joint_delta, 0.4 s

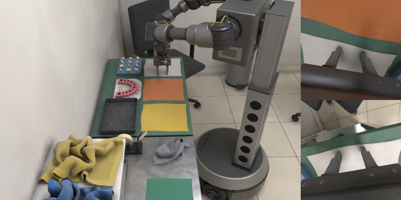R joints 82 6 -123 58 -57 10 28, 605 -145 14, 0 0 -100, -87 -50 0, 50. L joints 80 -2 -116 73 -62 -2 -74, 511 23 14, 0 -1 -100, 87 49 0, 50. Torso joints 760. Base. Camera -290 1433 1096, 42 -65 -63, -86 -51 -5

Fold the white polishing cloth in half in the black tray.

R495496497489503504496494 L495497496490504500495494 B500500500
